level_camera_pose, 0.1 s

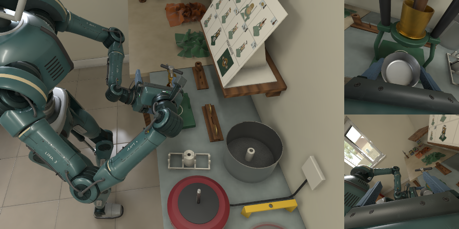R -81 561 586, -19 16 97, 90 43 11, 110. L -112 883 750, 82 56 13, 16 1 -99, 89. Base. Camera 965, -5 79 61, 100 6 0
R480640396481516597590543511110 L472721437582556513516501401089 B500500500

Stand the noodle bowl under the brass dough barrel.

L480723438582556513516500401079
